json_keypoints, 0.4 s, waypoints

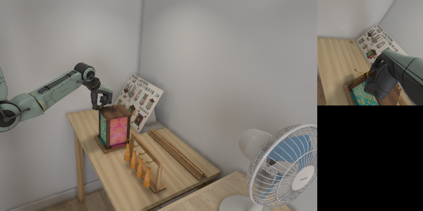R 459 309 192, 3 3 -100, 71 70 4, 8, tips 22 38 127, 24 75 130, 8 54 76, -14 51 68. Base. Camera 340 -715 660, 37 84 -39, 93 -36 10
{"arm": {"points": [455.8, 304.9, 312.4, 449.3, 298.9, 191.9, 469.0, 318.2, 193.0], "thumb": [21.9, 38.0, 127.5], "index": [24.0, 75.0, 129.6], "middle": [8.3, 54.4, 75.8], "ring": [-13.7, 51.1, 67.7]}, "base": [0.0, 0.0, 0.000]}

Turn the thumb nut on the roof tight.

{"arm": {"points": [452.9, 306.6, 311.7, 448.4, 305.3, 191.3, 467.5, 311.2, 192.2], "thumb": [22.9, 42.4, 126.3], "index": [24.7, 70.2, 128.0], "middle": [8.3, 54.1, 76.1], "ring": [-13.6, 50.7, 67.9]}}
